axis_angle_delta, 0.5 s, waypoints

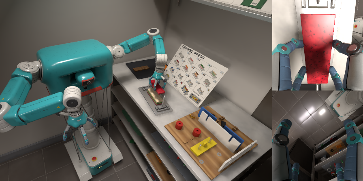R 454 -167 182, 0 0 -100, 0 100 0, 126, tips 0 -73 123, 72 0 123, 0 72 123, -72 0 123. L 325 442 133, 0 1 -100, 52 -86 0, 75, tips 0 45 123, 44 0 123, 0 -44 123, -44 0 123. Base. Camera 978 -273 831, -61 49 -62, 59 81 6

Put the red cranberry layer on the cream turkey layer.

right position: 0.0 0.0 0.0; rotation: -0.12 0.99 0.00 0.1; thumb: 0.0 0.0 0.0; middle: 0.0 0.0 0.0
left position: 0.0 0.0 -4.9; rotation: -0.22 -0.96 0.20 0.2; gripper: 6.1; thumb: 0.0 -0.3 0.0; index: -0.4 0.1 0.0; middle: -0.1 0.5 0.0; ring: 0.7 0.1 0.0
base: 0.0 0.0 0.0
